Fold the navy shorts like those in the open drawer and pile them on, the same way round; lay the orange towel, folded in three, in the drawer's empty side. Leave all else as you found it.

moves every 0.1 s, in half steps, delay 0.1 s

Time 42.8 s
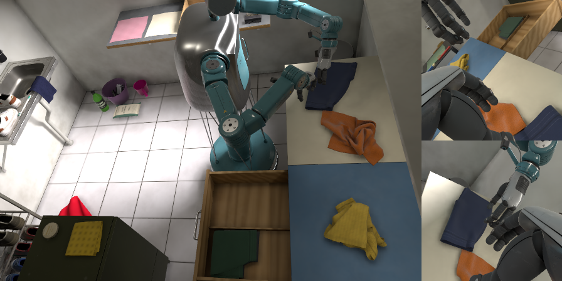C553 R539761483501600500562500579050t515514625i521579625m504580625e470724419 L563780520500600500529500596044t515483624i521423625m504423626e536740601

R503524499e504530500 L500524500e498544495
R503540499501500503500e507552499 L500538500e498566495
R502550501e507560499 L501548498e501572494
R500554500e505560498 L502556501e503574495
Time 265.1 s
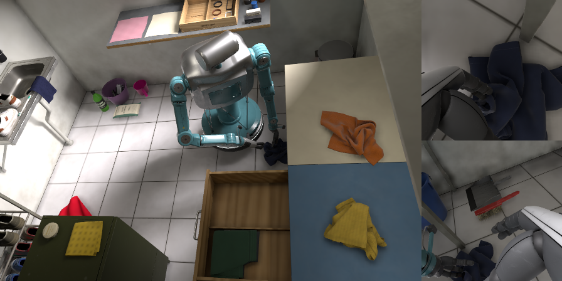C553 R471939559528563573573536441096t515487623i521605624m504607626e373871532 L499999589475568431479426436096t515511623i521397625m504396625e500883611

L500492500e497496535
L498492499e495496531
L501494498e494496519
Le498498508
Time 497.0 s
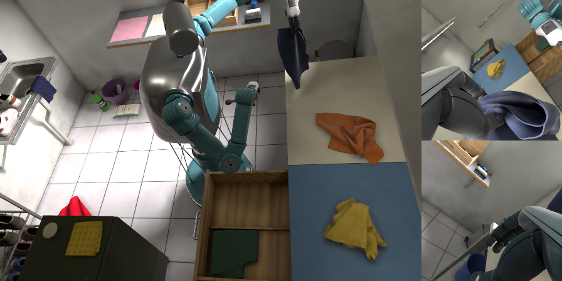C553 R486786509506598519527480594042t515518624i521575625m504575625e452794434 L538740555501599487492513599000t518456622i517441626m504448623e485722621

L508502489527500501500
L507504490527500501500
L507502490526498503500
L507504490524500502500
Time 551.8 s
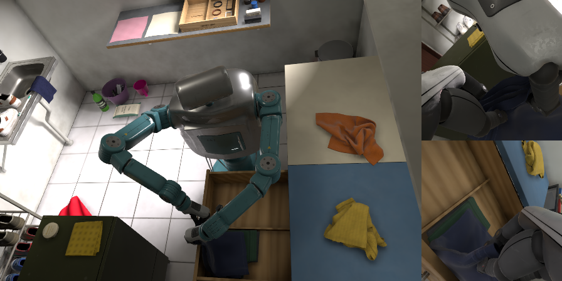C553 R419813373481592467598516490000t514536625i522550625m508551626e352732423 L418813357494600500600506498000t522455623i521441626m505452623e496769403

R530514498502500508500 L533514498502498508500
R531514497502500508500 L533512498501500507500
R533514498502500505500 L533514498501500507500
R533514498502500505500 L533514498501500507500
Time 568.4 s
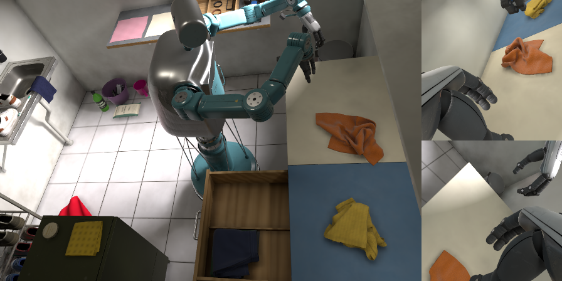C553 R546759500515594469529526592051t515514624i521580626m504580625e492721438 L559772566504600492437509577051t515486624i521420626m504420625e491757625

R490514456507504499500t500504500i500497500m500499500 L489530487503472504500t500496500i500503500
R490516456507504499500t500502500i500498500m500498500 L489528487504472502500t500498500i500502500m500502500
R488516455507504499500t500504500i500497500 L489530487504472502500t500495500i500504500m500502500
R488514455507506499500t500508499i500494499m500496499 L488530489503472504500t500499500i500501500
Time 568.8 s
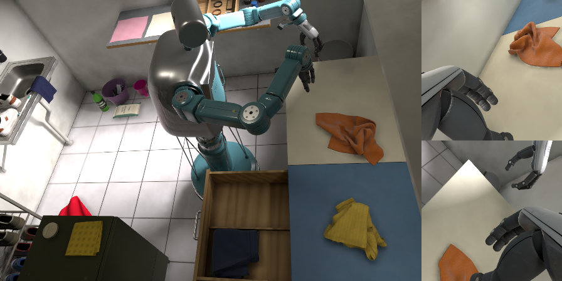C553 R543762491515595473533521592046t515516624i521577626m504578625e487725427 L557778563503600495422506562045t515483624i521423626m504422625e489761626

R488514455506506501500t500502500i500498500m500499500 L486530488503472504500t500497500i500503500
R490514456507504499500m500499500 L486528488504472502500t500501500i500501500
R490516456507504499500 L489528487504472502500t499500500m500501500
R488516455507506499500 L489528487503472504500t500501500
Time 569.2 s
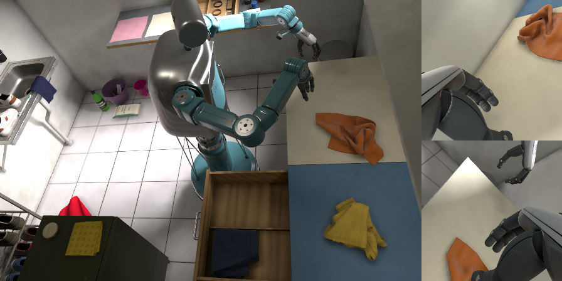C553 R541765482514596478536516592041t515519624i521575626m504576625e481729418 L554784561502600498411503545043t515482624i521425626m504423625e488764625

R489514458507506499500m500499500 L490528490503474504500t500499500m500502500
R490514463507504499500t500501500i500499500m500498500 L490526490504476502500t500500501i500501500m500501500
R492512468 L491522491502480501500t500496500i500504500m500501500
R494510474504502500500 L492516493502484501500t500499500i500501500
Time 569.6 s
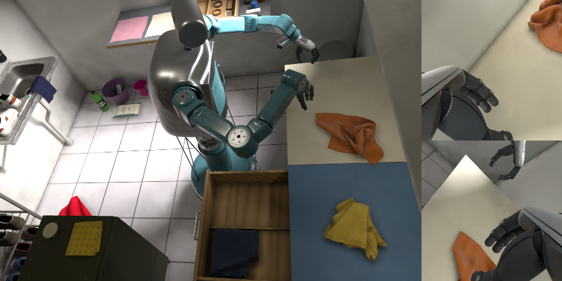C553 R539768474515597482539511591041t515519624i521575626m504575625e476731412 L552789559501600499405501530041t515482625i521425626m504425625e488767622

R497504485 L495510497502490501500
Li500498500
hold
hold
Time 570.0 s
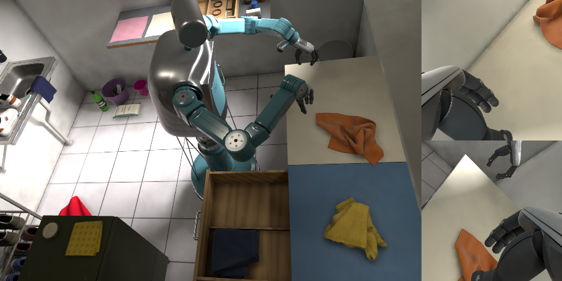C553 R538768472515598483540510591039t515520624i521574626m504574625e473732409 L551791558500600500403500524040t515481624i521426626m504425625e488768621

R499500502
R500498509503498499500
R500496521510494499500e500498500
R500494534518488496500
R502490547526484494500e500504500
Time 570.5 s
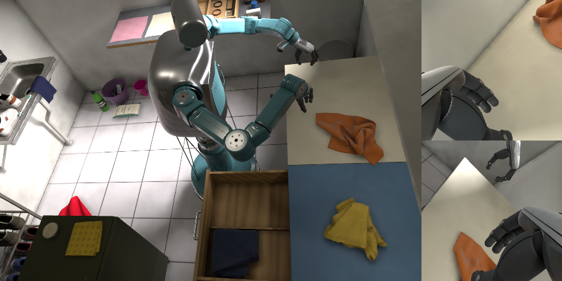C553 R538768475516598489537505593039t515520624i521574626m504574625e473733409 L551791558500600500403500524040t515481624i521426626m504425625e488768621

R505484557533482493500e504506505
R508472566541482491500e504508505
R512462570549484485500e504512505
R521452566553490481500e504518505
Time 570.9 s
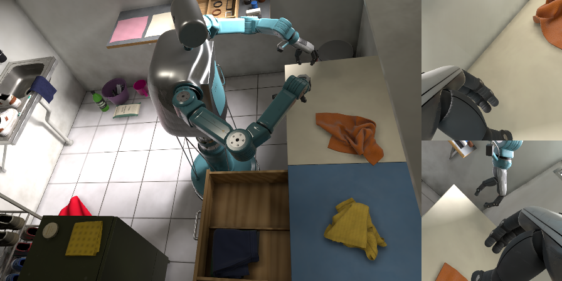C553 R539763489522596517524478595039t515520624i521574626m504574625e474734410 L551791558500600500403500524040t515481624i521426626m504425625e488768621

R534442559557498479500e504518505
R547434548560508478500e504516505
R562432529558522477500e503516504
R578438503555536478500e503522506
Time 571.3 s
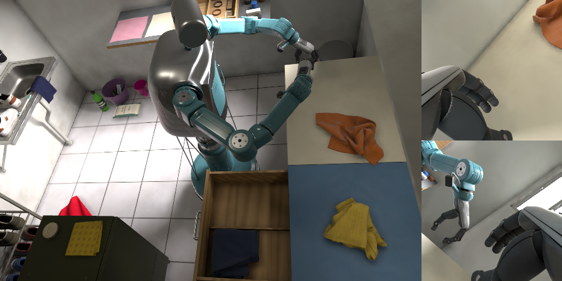C553 R548749502537577553518438577039t515520624i521574626m504574625e475737412 L551791558500600500403500524040t515481624i521426626m504425625e488768621

R590452476550548484500e503526506
R600474450541558492500e503526506
R604506425530568500500e503522506
R598538407517572511500e502524508
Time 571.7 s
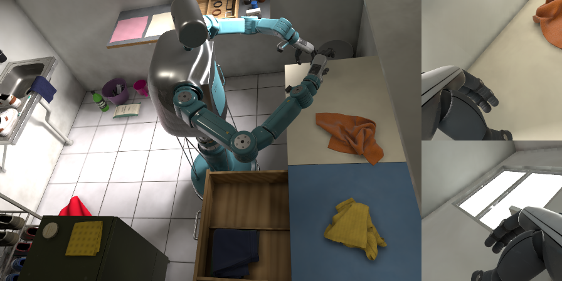C553 R566740497560555558531417547039t515520624i521574626m504574625e476741413 L551791558500600500403500524040t515481624i521426626m504425625e488768621

R581574396505574525500e502526508
R558610393495570538500e502526508
R529634395487564550500e501524507
R500640407482554558500e501518507
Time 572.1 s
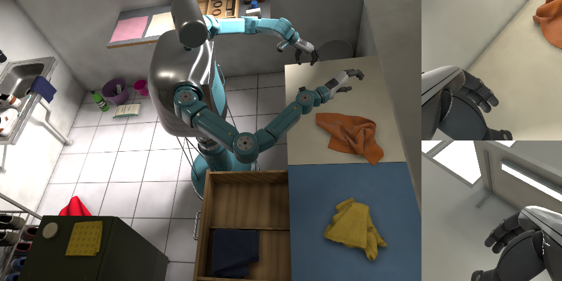C553 R584755475573564525561423518039t515520624i521574626m504574625e476746414 L551791558500600500403500524040t515481624i521426626m504425625e488768621

R481624430493546560500e507518513
R474596456509544555500e510518519
R468574476519544549500e514516521
R461562488517538544500e514514521
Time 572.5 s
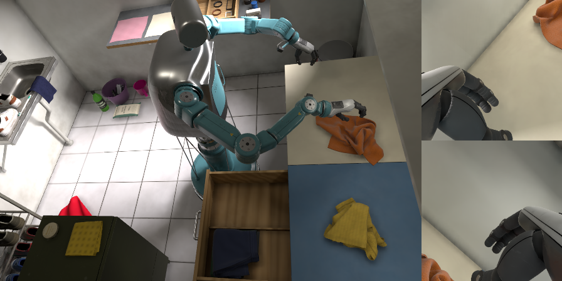C553 R581782458544590501589456493039t515520624i521574626m504574625e477750417 L551791558500600500403500524040t515481624i521426626m504425625e488768621

R460554494514532542500e510512519
R461546497512526536500
R463538501509520530500
R471526503505514523500
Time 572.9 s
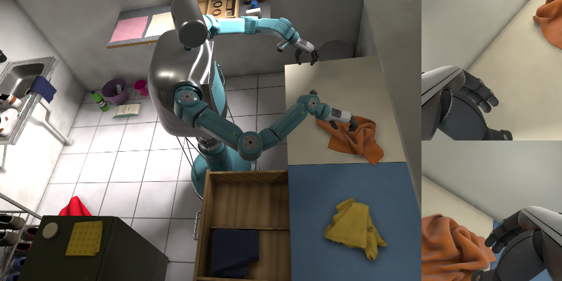C553 R570795457514599505593489465039t515520624i521574626m504574625e480753421 L551791558500600500403500524040t515481624i521426626m504425625e488768621

R480516503504510518500
R487508502
hold
R500500500499500502500
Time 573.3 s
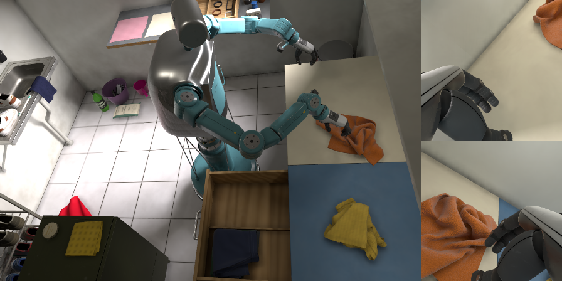C553 R566798458504600507591500459039t515520624i521574626m504574625e480753422 L551791558500600500403500524040t515481624i521426626m504425625e488768621

hold
R500500500500500500500
R500500500 L502500496
R500502500 L505502482
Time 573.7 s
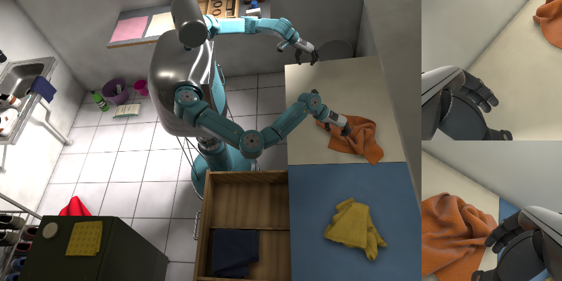C553 R566798458503600507591500459039t515520624i521574626m504574625e481753422 L551791558500600500403500524040t515481624i521426626m504425625e488768621

R503504499 L508506468499500502500m500501500
R503506499 L510508456
R503508499 L512508448498498499500
R503510499498502499500 L513510443498498499500e519500456
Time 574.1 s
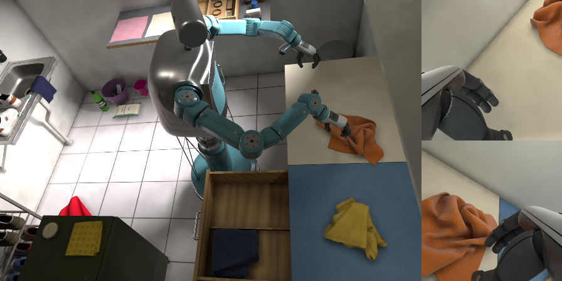C553 R566799458503600507591500459039t515520624i521574626m504574625e481753423 L552792552499600500403499524040t515481624i521426626m504426625e491769615

R504512497i500499500 L514514441497498501500i500501500
R503512499 L514516441
R501514498499500502500 L511516442498498499500
R501514498 L510518444498498499500
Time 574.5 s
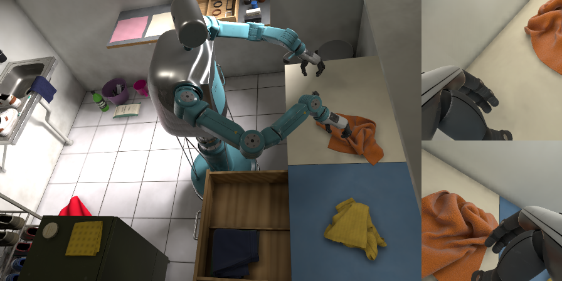C553 R567802457503600506591500458039t515520624i521573626m504574625e481754424 L556795538499600498403499522039t515481624i521426626m504426625e495769602

R503514499t500501500 L512520445t500499500
R504514500500502500500 L511520447497500501500
R505516498 L510520448
R504516497 L508522452498498499500
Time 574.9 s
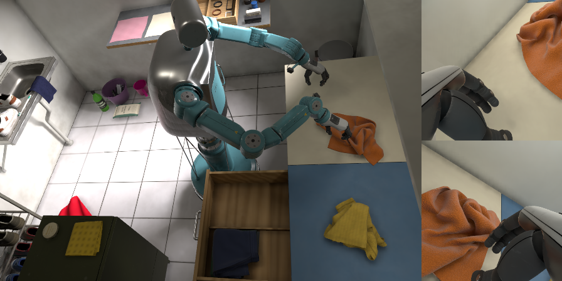C553 R567805457503600506591500457038t515520624i521573626m504574625e481756425 L558799527498600497402499522039t515480624i521426626m504426625e497770592

R502516496498500499500 L508522452498498499500m500501500
R503518499m500499500 L507522454498498499500
R503518499i500499500m500501500 L506524455t500499500i500502500
R503520499m500499500 L505528457498500499500i500501500
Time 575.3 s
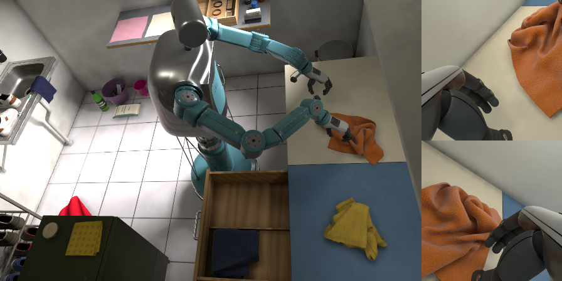C553 R568809457503600505590500457038t515520624i521573626m504574625e481757426 L559804516499600496402499520038t515480624i521427626m504427625e497770583

R504522497 L505530457
R503522499 L504532459498498499500
R504522500m500501500 L505534462498498499500
R503522499m500499500 L503534465e498496470
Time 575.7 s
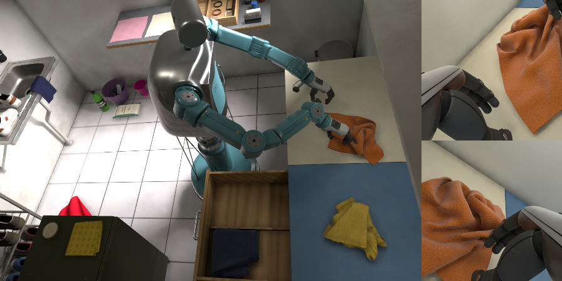C553 R569813456503600505591499457037t515520624i521572626m504573625e481759427 L561811507499600495402500519037t515479625i521428626m504427625e496771574

R504520497 L503530470e502490476
R504518497 L502526476497500501500e503486481
R503514499 L502520480e503486486
L501512489e504492493
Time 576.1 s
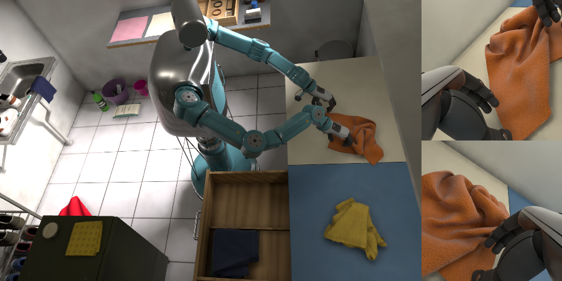C553 R569817456503600505590500457037t515521624i521572626m504572625e481761428 L561817502498600494402500520037t515479625i521428626m504427625e496769570

hold
R500500500 L500500500
hold
L500500500
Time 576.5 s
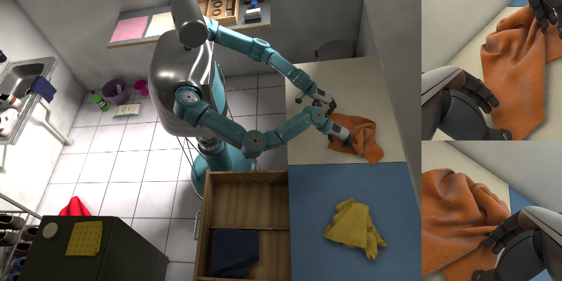C553 R569818456503600505590499457037t515521624i521572626m504572625e481761428 L561818500498600494402500520037t515479625i521428626m504427625e496768569

R500506500 L501506498501498498500
R500510500501502503500 L500510496
R500512500 L500510496e502492496
R500510500500500500500 L502510496e504488497
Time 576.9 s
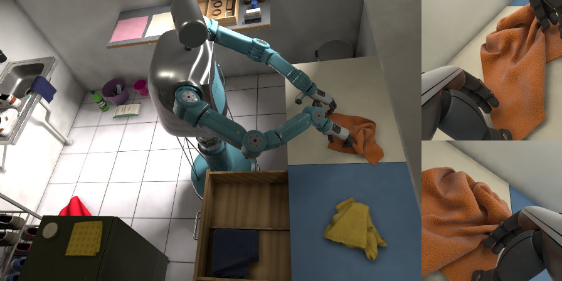C553 R569819456502600506590501457036t515521624i521572626m504572625e482762429 L561819500499600494402500519037t515479625i521428626m504427625e496768568

R498510499 L503510499e504492497
R498512499 L501510498e503496499
R501510498 L501508498e503494499
R500510500 L500510500e503494499
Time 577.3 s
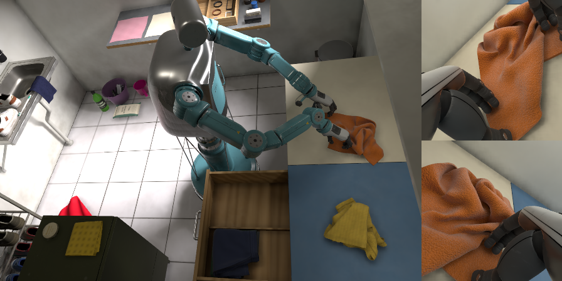C553 R569822456503600506590500457036t515521624i521572626m504572625e481762429 L562821499499600494402500519037t515479625i521428626m504427625e497766568

R500510500i500501500 L500508500e502494501
R500512500 L500508500e504496502
R500500500 L500500500e500502500
Rt500501500m500501501
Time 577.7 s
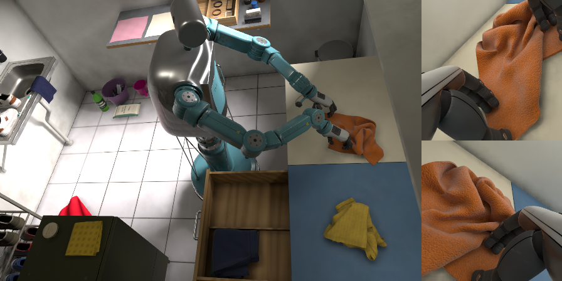C553 R569822456503600506590499457036t515520624i521571625m504572625e481763430 L561822499500600494402501519036t515479624i521428626m504427625e498765568

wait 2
Ri500502500 Lm499501500
hold
L500502500
R500504500 L500504500
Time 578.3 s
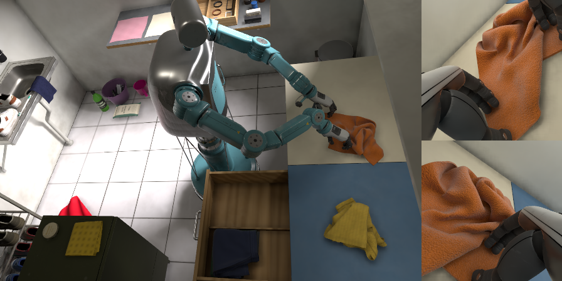C553 R569822456503600505590500457036t515521624i521573625m504573626e481763430 L561822499499600494402500519036t515479624i521428626m503428625e497765568

R500506500
R500506500m499500500 L500506500
R500508500m500499500 Lt500498499i500502499m501500500
Rt500508499i500496500m500497499 Lt500491499i500506499m501503500
R500508500t501516496i500491498m500494498 Lt501485497i500510498m501505499
Rt502523494i500486497m500492498 Lt501481495i500512497m500506498
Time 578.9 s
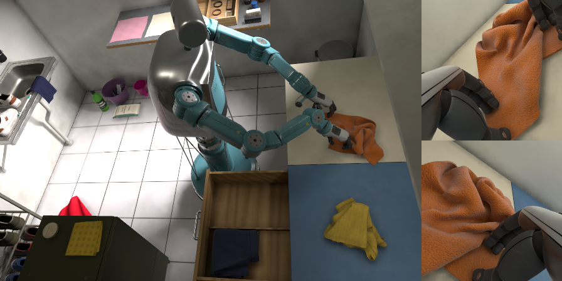C553 R570822456503600505590499457027t515528623i521570625m504570624e481763430 L561822499500600494402501519025t515472623i521433625m504430625e497766568

Rt501515496i500489498 L500506500t501487497i500509498m500505499
R497508501t500504500i500496500m500497500 Lt500498500i500503500
Rt499496502i500501501m500499501 L500504500t500505502i500498501m500500501
Rt499494502i500502501 Lt500507502
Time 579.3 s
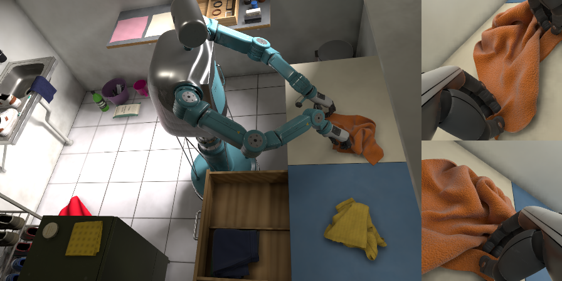C553 R569822456503600506590499457008t516540621i521561623m504564624e481763430 L561823499500600494402501519010t516462621i521440623m504435623e497766567

Rt499494502 L502506501t500506502i500498501m500500501
R500510500t499495502i500502501 Li500498502
Rm500500501 L500506500t499504501i500498501m500499501
Rt500495501i500504501m500502501 Lt499505502i500497501m500498502
Rt500493501i500506502m500504501 Lt499507502i500495501m500496502
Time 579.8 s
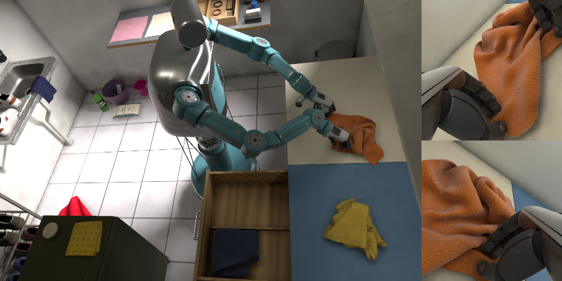C553 R570822456503600506590499457014t515534623i521561624m504563624e481763430 L561823499500600494402501519015t516467623i521438625m504436624e497766567

Rt500492501i500507502m500505501 Lt500507501i500494501
R498508499t500493501i500507502m500505501 Lt500507501m500496501
Rt500495501i500508502 Li500496500m500496501
Rt500496501i501508502m500504502 Lt500505501i500496500m499496501
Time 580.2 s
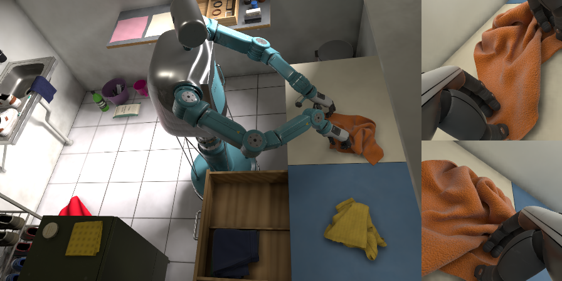C553 R569822456503600506590499457024t515526624i521564625m504567624e481763430 L561822499500600494402501519024t515472624i521433625m504434625e497766567

R501510498 L502506501t500505500m499496501
Rt500502500i500502501m500501501 Lt500499500i500499500m500499501
Rt500509498i500497499m500499499 Lt500493499i500504500m500502500
Rt501513497i500494498m500497499 Lt501484497i500510498m500505499
